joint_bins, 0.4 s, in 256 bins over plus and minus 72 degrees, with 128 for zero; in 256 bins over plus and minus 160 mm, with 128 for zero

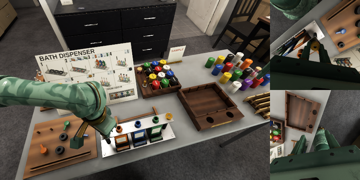R joints 132 78 -114 109 -121 119 -145, 415 -424 310, 1 1 -100, -71 -71 -1, 59. L joints 81 36 -94 132 105 -108 -83, 326 113 137, 0 0 -100, 55 84 0, 25. Torso joints 311. Base. Head 0 51. Camera 153 -1 591, 63 0 -78, 0 -100 0

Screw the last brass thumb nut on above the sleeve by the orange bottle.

128 128 128 128 128 128 128 137 121 128 135 128 130 120 49 36 128 128 128 128 128 128
